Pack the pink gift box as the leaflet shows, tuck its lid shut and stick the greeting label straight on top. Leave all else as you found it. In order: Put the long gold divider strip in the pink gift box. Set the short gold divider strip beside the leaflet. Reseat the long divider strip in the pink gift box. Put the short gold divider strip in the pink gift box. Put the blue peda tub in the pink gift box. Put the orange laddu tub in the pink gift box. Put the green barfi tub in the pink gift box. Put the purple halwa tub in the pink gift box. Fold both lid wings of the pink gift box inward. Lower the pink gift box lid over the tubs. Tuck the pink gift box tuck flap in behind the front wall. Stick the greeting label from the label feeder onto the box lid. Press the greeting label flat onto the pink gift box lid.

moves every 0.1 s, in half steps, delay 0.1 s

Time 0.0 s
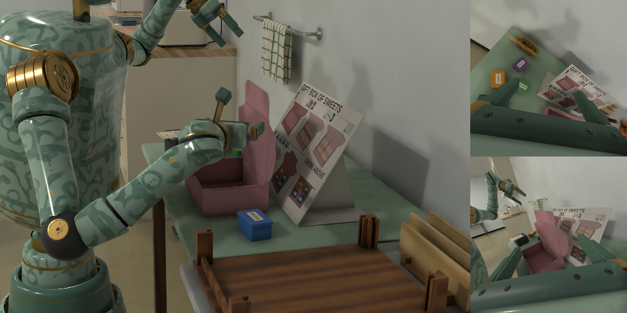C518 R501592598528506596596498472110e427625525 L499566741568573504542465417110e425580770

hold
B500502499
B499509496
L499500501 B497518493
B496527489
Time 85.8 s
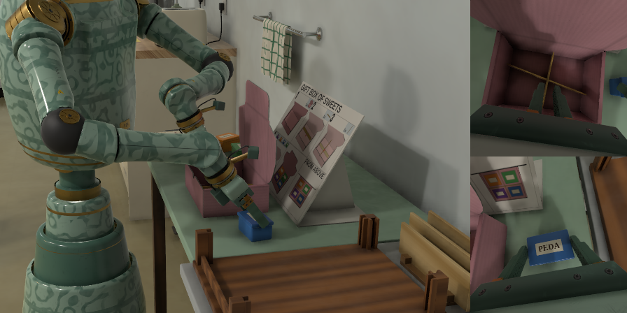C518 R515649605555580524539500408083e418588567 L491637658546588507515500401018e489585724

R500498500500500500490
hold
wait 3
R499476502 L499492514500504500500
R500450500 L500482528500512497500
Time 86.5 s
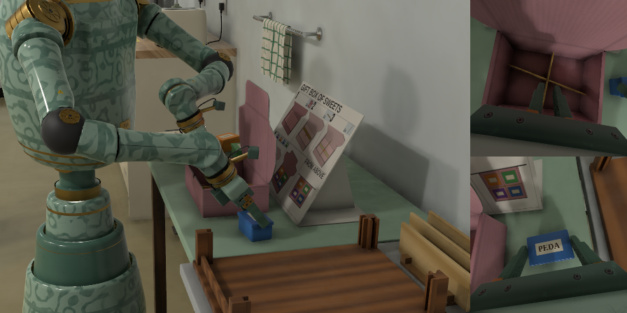C518 R515647606555580524539500408083e418588566 L491637659546588507514500401018e489584725

R512430489500502500500 L501472547500520497500
R524422476 L499468556498524496500
R537414463500502500500 L501468557498524496500e514490572
R545410454 L501470552500522497500e509490569
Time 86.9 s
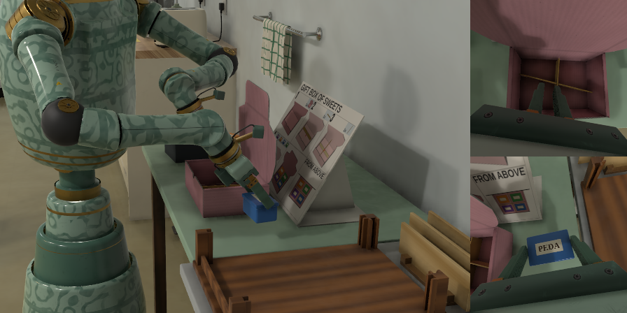C518 R520632601555580523538500408083e421581563 L491631670549587498499498400018e493582738

R548412449501504498500 L500476541500518497500
R547420451 L500482528500512497500
R538440459500504500500 L499490514
R527460470 L501496506
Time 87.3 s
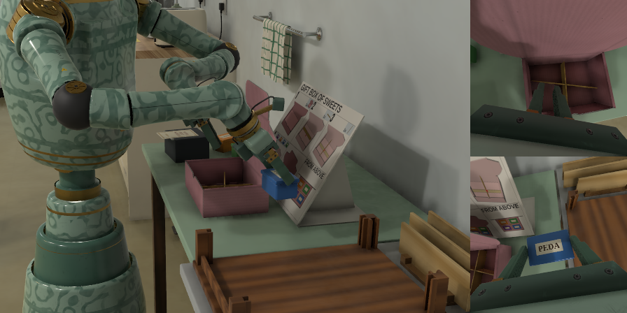C518 R529616591556580522536500407083e427573563 L491627676550586493489498401018e494580747

R514478483
L499500502500500500500
hold
hold
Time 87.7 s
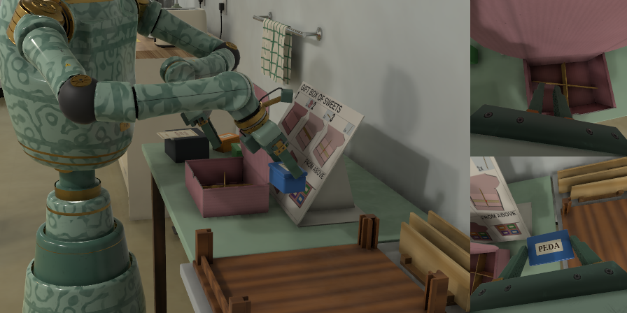C518 R531614589556580522536500407083e429572563 L491627676550586493489498401018e494580747

hold
L498498499 B492502501
B480506501
B466511501
B455514501
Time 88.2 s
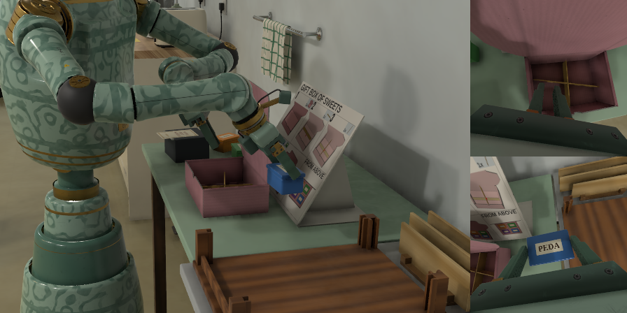C518 R527614592556580522536500407083e422572567 L487627679550586493489499401018e487580751

B446516501
B443517501
B444518501
B448516501
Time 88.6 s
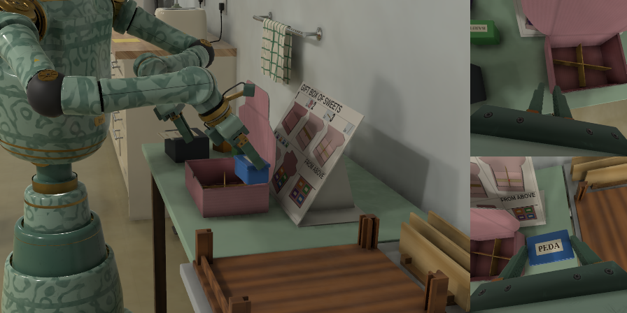C518 R510614604556580522536500407083e408572577 L469627690550586493490498401018e472580761

B456513501
B470509501
B484506500
B493505500
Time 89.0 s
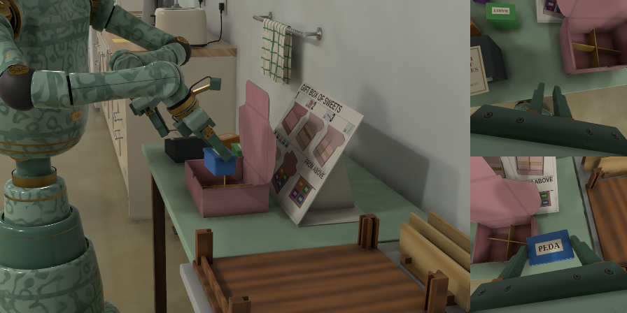C518 R493613615556580522536500407083e391572588 L452627702551586493490498401018e455580772

B492511500
B487521501
B481530501
B477536501
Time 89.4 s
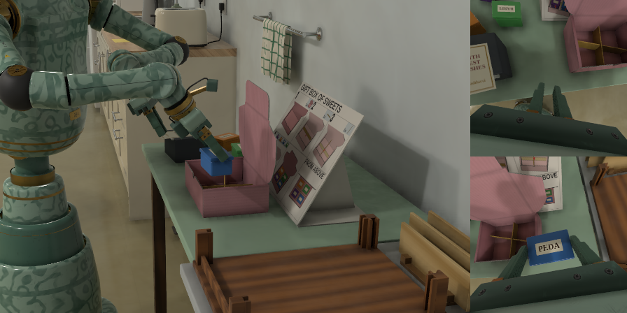C518 R491614622556580522537500407083e388572597 L451627708550586494490499401018e452580782

B475539501
B476538501
B478535501
B481530501
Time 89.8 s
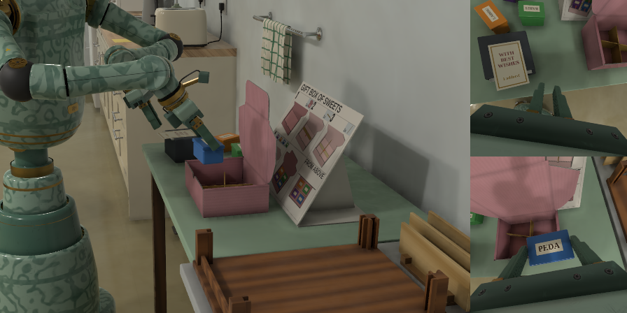C518 R486614640556580522537500407083e383572615 L445627727550586494490498400018e446580800

L500500500 B486521501
B492512500
hold
hold
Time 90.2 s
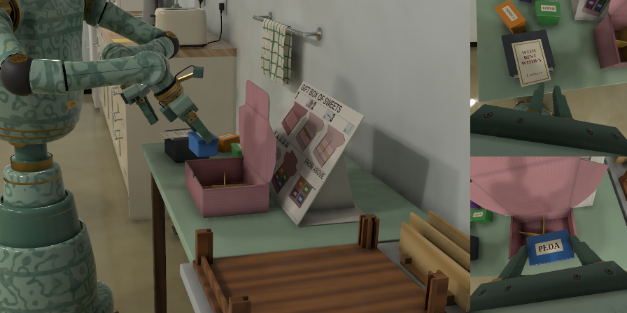C518 R483613650556580522537500407083e381572622 L442627736550586493490498400018e444580807

hold
hold
hold
hold
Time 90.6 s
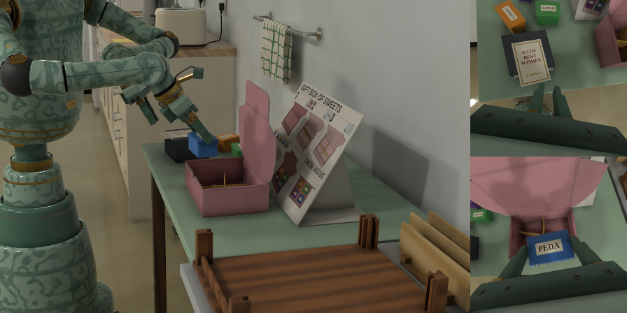C518 R483614649556580522537500407083e381572622 L442627736550586494490498400018e444580807

R512516495500506500500
R526532493500514500500
R539548491500520500500
R541556487500520500500
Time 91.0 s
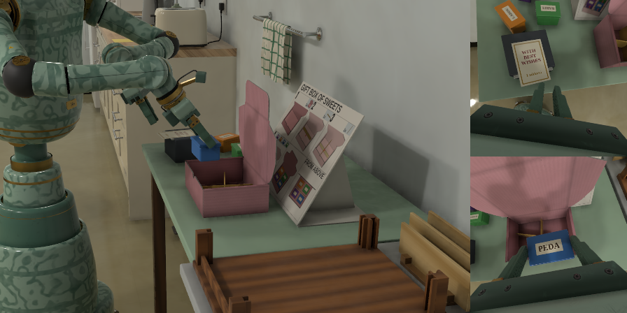C518 R486617648556580520533500406083e383573624 L442627736550586494490498400018e444580806

R528560492500514500500
R511556496498508499500
R501546498
R499538502
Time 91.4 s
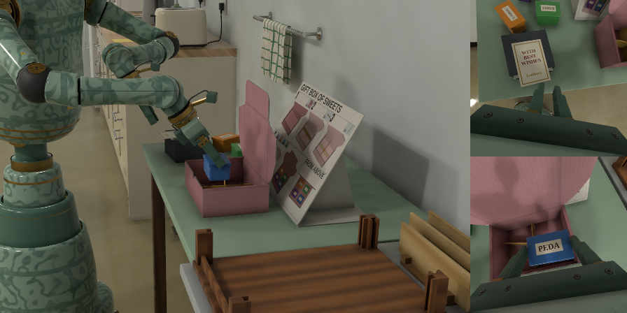C518 R492629646558580514523500403083e388578630 L442627736550586494490498400018e444580806

R499522502
hold
hold
hold
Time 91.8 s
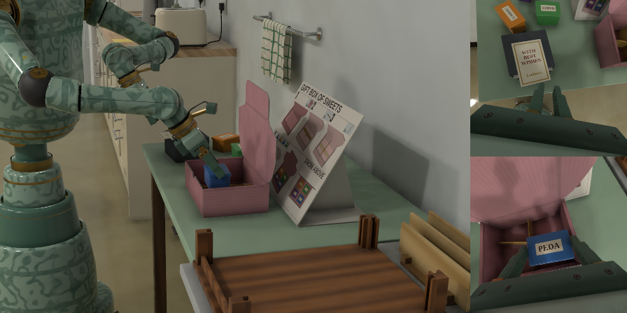C518 R492634647558580514523500403083e388580632 L442627736550586494490498400018e444580806

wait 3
R485502503500496500500
R472508508500492500500
R475516508
R487516503
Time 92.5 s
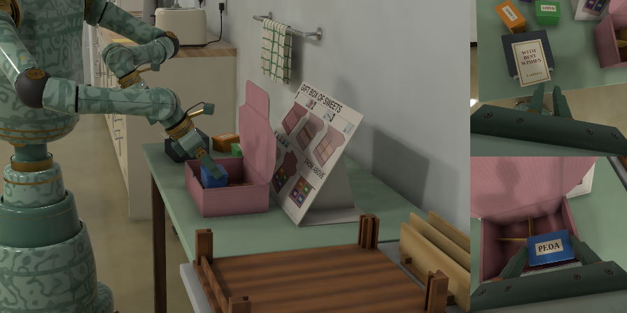C518 R490635647558580515525500403083e386581630 L442627736550586494490498400018e444580806

R496512502
hold
hold
hold
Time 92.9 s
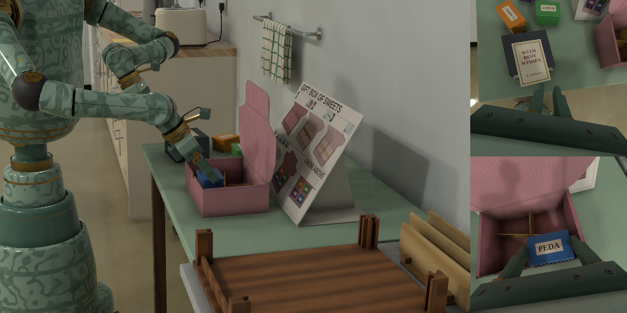C518 R488638648558580516526500403083e385582630 L442627736550586494490498400018e444580806

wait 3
R500506500
R500514500
R499518502
R499518502
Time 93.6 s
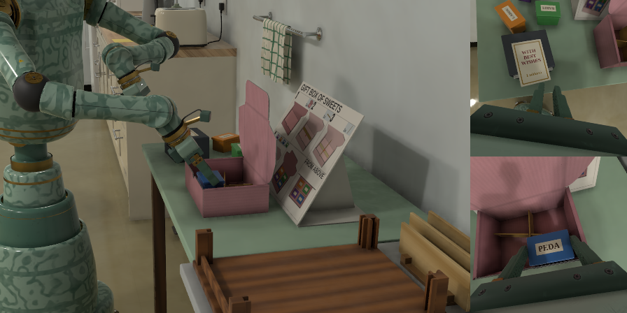C518 R488640648558580516526500403083e385583631 L442627736550586494490498400018e444580806

R500520500
R502522501
R502518501
R500514500
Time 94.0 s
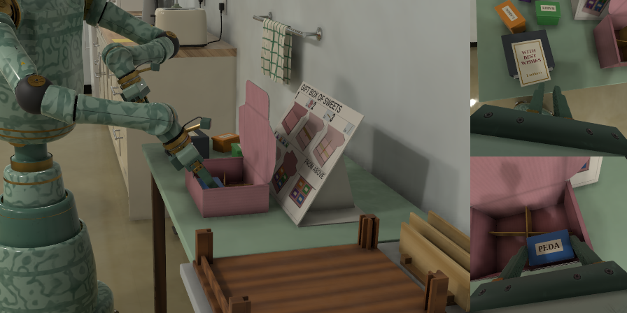C518 R489645648558580516526500403083e386585633 L442627736550586494490498400018e444580806

R498512499
R499510502500500500510
R499506502500500500505
hold
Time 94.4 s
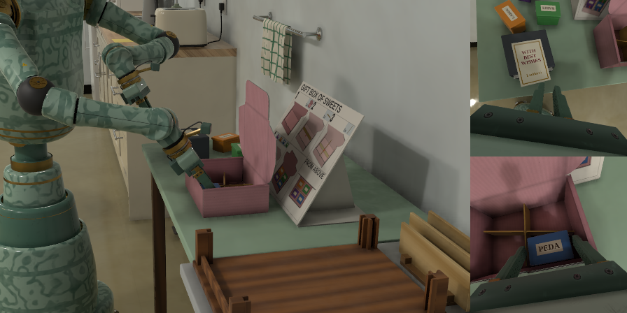C518 R489647648558580516526500403093e386586634 L442627736550586494490498400018e444580806

R499500502
hold
hold
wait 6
R500482500 L518500512498506499540
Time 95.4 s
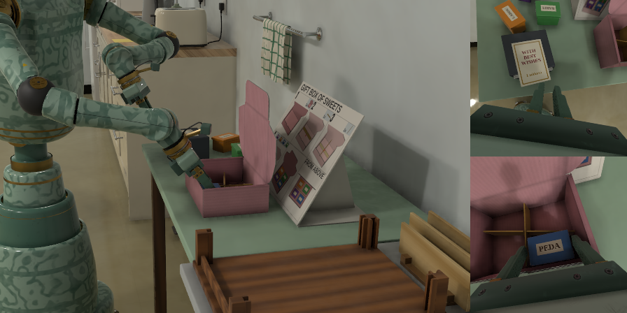C518 R489648648558580516526500403088e386586634 L442627736550586494490498400018e444580806

R500466500 L542502527500514497540
R499454502 L565504543500522497540
R499452502 L579506552498526496540
R500456500 L587506558498528493540
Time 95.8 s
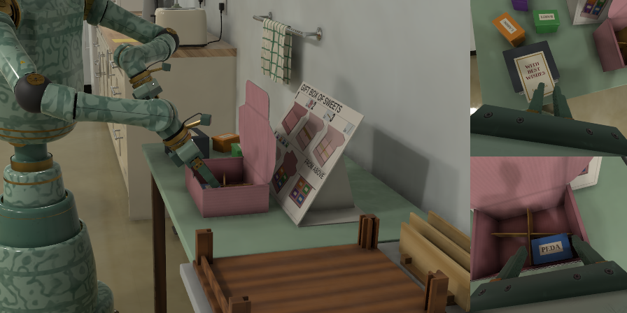C518 R489639648558580516526500403088e385583631 L455628743551585487477499403018e442577822

R500466500 L588508563498530493540
R499482502 L587510564497530495540
L586510566497530495540
R500498500 L585510567497532495522
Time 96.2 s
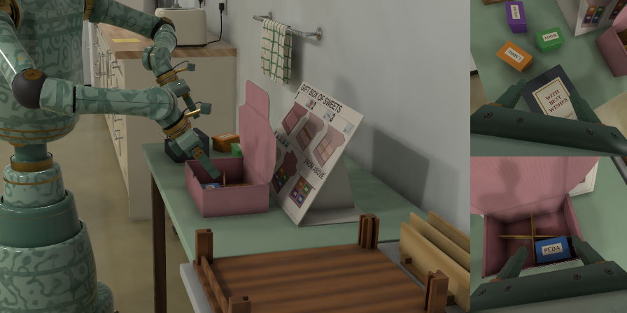C518 R489635648558580516526500403088e385581629 L470630755550584477460499409098e438572837

L582514570497532495500
L576518571495532493500
L567518566495530493500
L552516553497524495500
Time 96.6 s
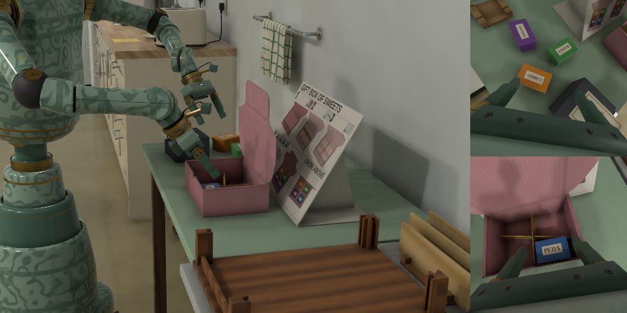C518 R489635648558580516526500403088e385581629 L488635770546581463437500422108e431564851

L536512538498518496500
L519506521
hold
hold
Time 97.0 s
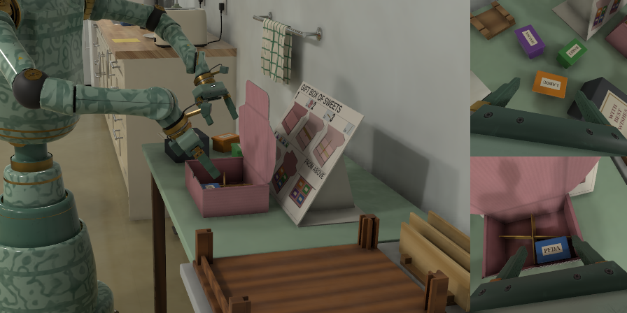C518 R489635648558580516526500403088e385581629 L494636775544580459431500427108e430563852

hold
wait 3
L502512491500502500500
L507524482
L509532479500504500500
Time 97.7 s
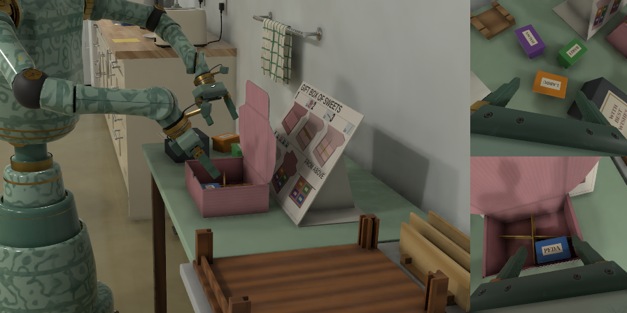C518 R489635648558580516526500403088e385581629 L494637775543580459431500428108e430563852

L511530480
L509528486
L506524492
L505522494
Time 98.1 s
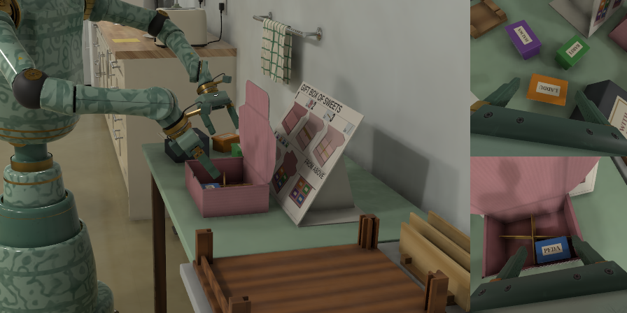C518 R489635648558580516526500403088e385581629 L496644771542580458430500429108e434568846

L504520495
L501512498
hold
hold
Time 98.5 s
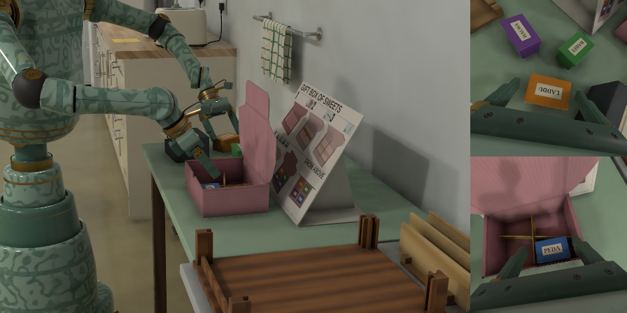C518 R489635648558580516526500403088e385581629 L497648770543580458430500429108e434569844

L500498500500500500460
L500498500500500500460
L500498500498500499460
L500500500498500499460
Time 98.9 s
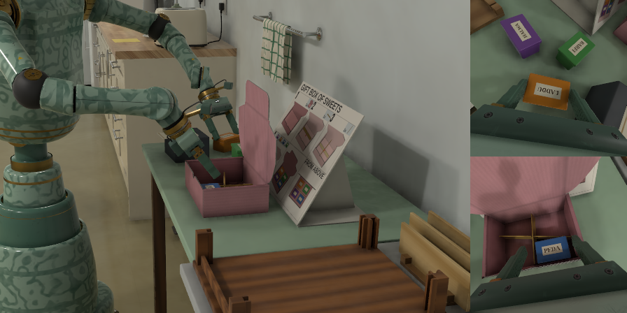C518 R489635648558580516526500403088e385581629 L497648770543580458430500429083e434569845

L500500500500500500490
L498500499500500500490
L497500500500500500490
hold
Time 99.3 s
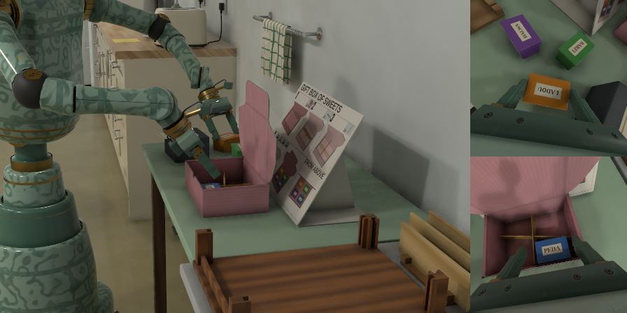C518 R489635648558580516526500403088e385581629 L497648770543580458430500429083e434569845

hold
L500500500
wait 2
R481490495500498500500 L500476500
R462478489 L499450502
R439464483500496500500 L489426507500492500500
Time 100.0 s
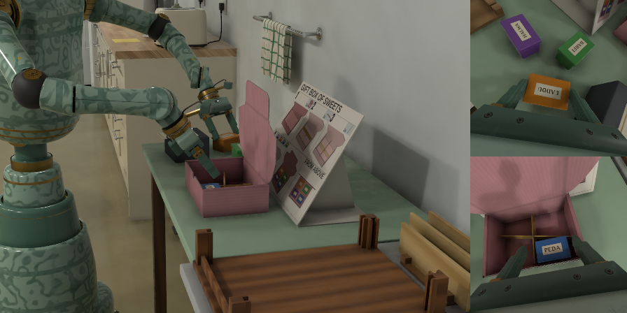C518 R486634648558580516527500404088e382580626 L497645770543580458430500429083e434567846

R426456480500494500500 L477414515500484500500
R423452480501494498500 L468404517500480500500
R426456483501494498500 L462398518500476500500
R440466484 L457398514500474500500
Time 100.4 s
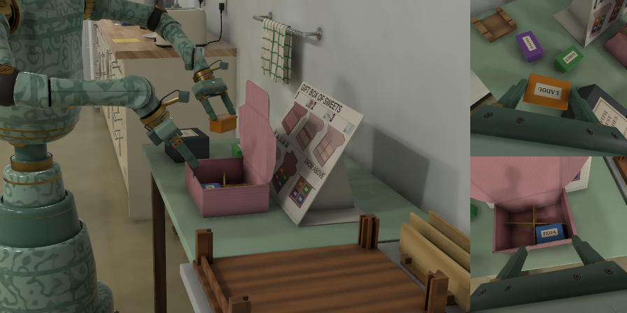C518 R474626644558580518529500404088e371576618 L493630773547580462437500422083e430561852

R459476490502496501500 L457406511500476500500e484458526
R478488495 L465424508500480500500e491466514
L476448504502484501500
L486474501
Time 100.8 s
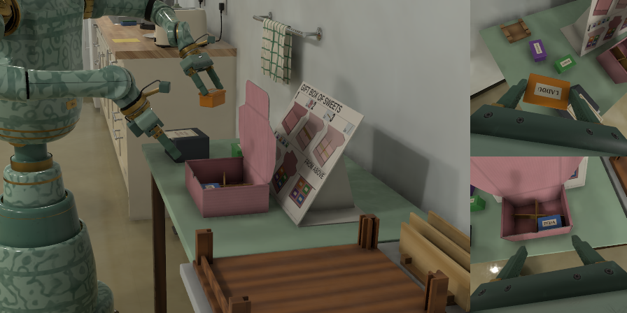C518 R464621642557580519532500405088e362572613 L484609776553579471452500412083e427553858

hold
R500498500
L500498500
hold
B501496503
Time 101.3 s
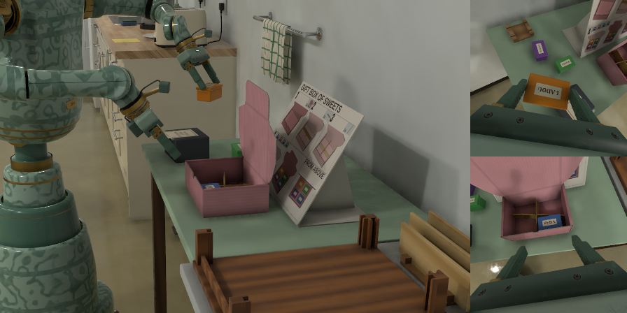C518 R465621642557580520532500405088e362572613 L483607776554580473454501411083e427553858

B504489507
B507481513
L498498496500498500500 B510473518
B513465523
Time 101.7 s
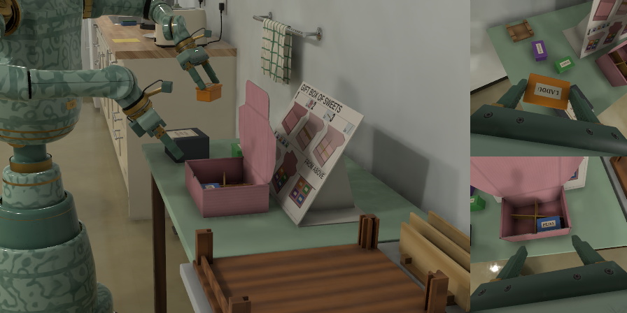C518 R467621640557580521534500406088e365572609 L483607774554580474456500410083e425553855

B516458527
B519452531
L501500499 B521445536
B523440539
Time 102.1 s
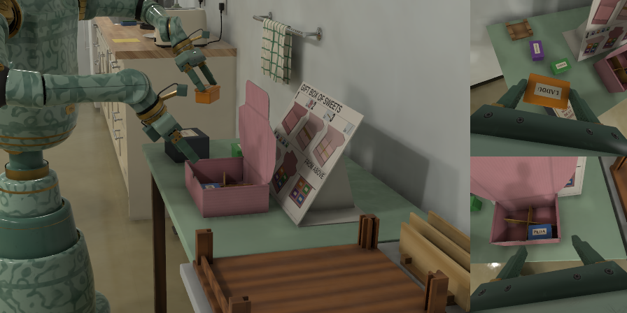C518 R478621630555580526542500409088e382572588 L482607765557580479465500406083e416553839

B525437541
B526435543
B527433544
B527431545
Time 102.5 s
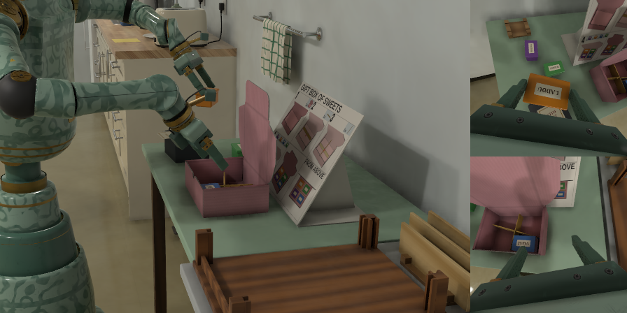C518 R495621619551580532553500415088e405572565 L482607754559580486477500403083e408553818

B527432544
B526434543
B525436542
B524439540
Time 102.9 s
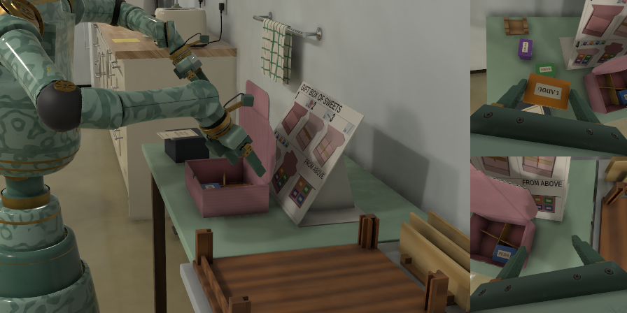C518 R514621609547580539563500423088e432572545 L484607741560580494489500401083e402553796

B522443537
B520449533
B518453530
B515461525
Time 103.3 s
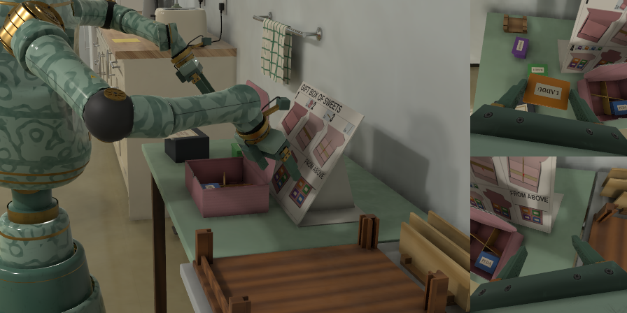C518 R531621603542580543571501430088e454572531 L487607731560580500500500400083e400553778

B512468521
B509476516
B506484510
B503492505
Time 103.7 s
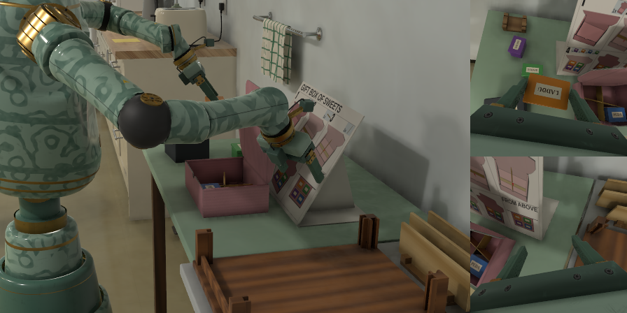C518 R540621600540580546575501434088e466572525 L489607726560580504505500400083e400553769

hold
hold
hold
hold
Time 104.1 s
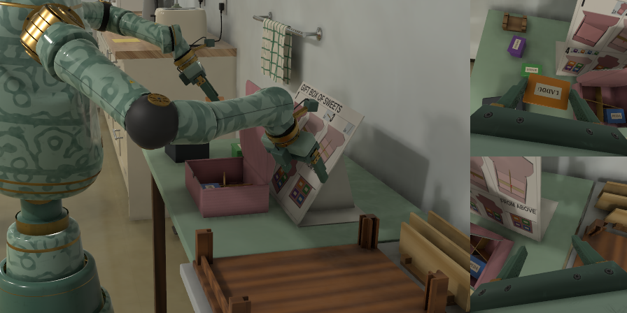C518 R541621601540580546575500434088e466572525 L489607726560580504506500400083e400553769

L499502479500498500500
L499508458500496500500
L498516432500494500500
L501520416500492500500
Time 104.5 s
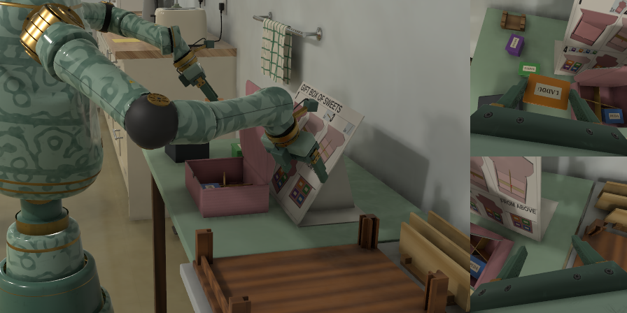C518 R541621600540580546575500434088e466572525 L490609720560580505508500400083e406555767

L506522408500490500500
L512526406501492502500
L516528406501492502500
L521530407500490500500
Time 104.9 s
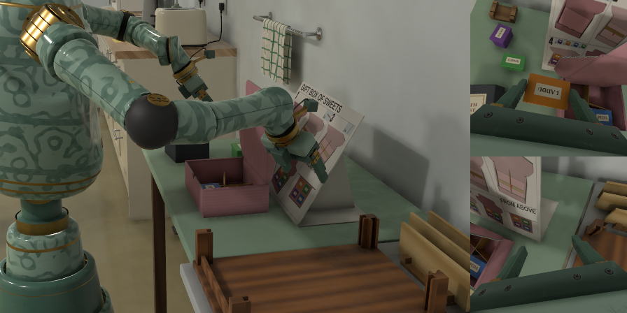C518 R541621600540580546575500434088e466572525 L491614701559580509514500401083e424562757

L523530408500490500500
L527530413500490500500
L533532422500490500500
L535534434499492498500
